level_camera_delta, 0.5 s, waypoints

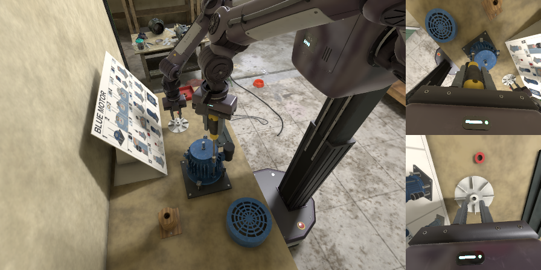R -159 756 796, 0 100 -1, 97 1 23, 26. L 19 458 430, -1 100 -1, -90 0 45, 32. Base. Camera 821, -2 75 66, 100 3 0

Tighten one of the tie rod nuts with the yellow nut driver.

R500500500500501499500 L504500500500374500468 B501500500
